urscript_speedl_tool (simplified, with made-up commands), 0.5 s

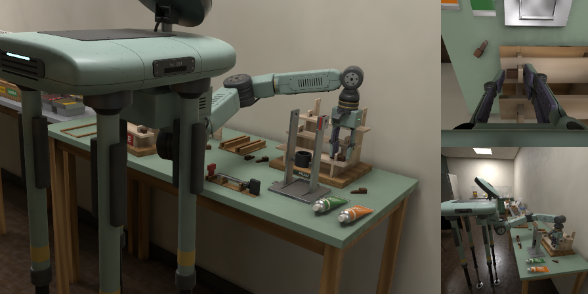R 423 488 1526, -1 100 0, -78 -1 62, 38. Base. Camera 594, 2 31 95, 100 -6 0

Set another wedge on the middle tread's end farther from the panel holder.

speedl(in_tool([0.011, -0.001, -0.071, 0.00, 0.00, 0.00]), a=5)
rq_move(173)
set_base([0.000, 0.000, 0.000])
